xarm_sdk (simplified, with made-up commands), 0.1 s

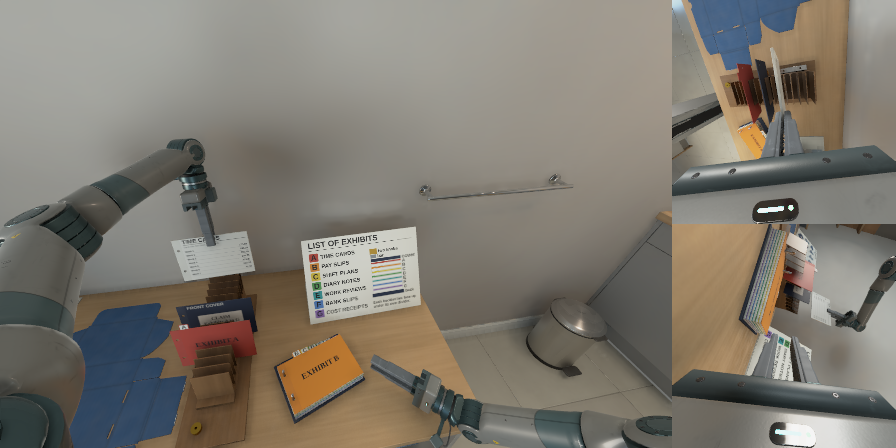R 529 61 92, 21 98 -4, -8 6 99, 24. L 582 602 337, -19 -16 -97, 84 49 -25, 3. Base. Camera 139 33 852, 75 29 -59, 36 -93 0
right.set_servo_cartesian([529.3, 61.4, 91.6, 92.4, 5.4, 168.3])
right.set_gripper_position(159)
left.set_servo_cartesian([582.0, 601.5, 337.3, -165.7, 2.1, 120.8])
left.set_gripper_position(22)
base.move(0.0, 0.0, 0.0)

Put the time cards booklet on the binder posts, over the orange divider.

right.set_servo_cartesian([511.4, 95.7, 146.2, 85.8, 14.8, 168.2])
left.set_servo_cartesian([549.6, 543.5, 344.3, -156.8, 8.1, 122.1])
left.set_gripper_position(0)
base.move(0.1, 0.0, 0.0)
